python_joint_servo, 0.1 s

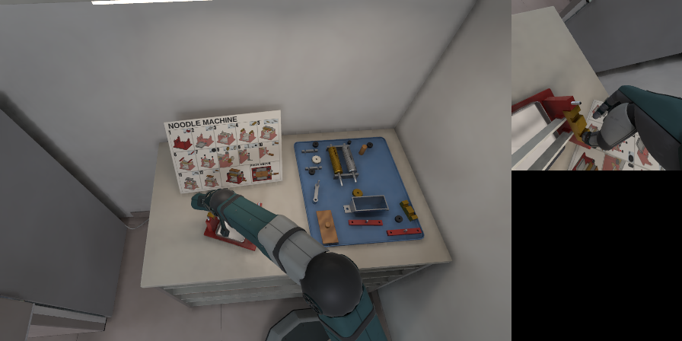R joints -7 31 95 16 -48, 690 66 138, 23 -42 -88, 71 69 -14, 18, tips 15 24 124, 15 70 126, 6 44 74. Torso joints 568. Base. Camera 267 179 1012, 43 -30 -85, -57 -82 0
arm.servo_j([-0.127, 0.543, 1.658, 0.278, -0.830])
arm.gripper.move(0.018)
arm.move_thumb(0.015, 0.024, 0.124)
arm.move_index(0.015, 0.070, 0.126)
arm.move_middle(0.006, 0.044, 0.074)
torso.move(0.568)
base.move(0.000, 0.000, 0.000)

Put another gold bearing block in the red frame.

arm.servo_j([-0.114, 0.516, 1.688, 0.263, -0.790])
arm.gripper.move(0.021)
arm.move_thumb(0.015, 0.022, 0.124)
arm.move_index(0.015, 0.072, 0.126)
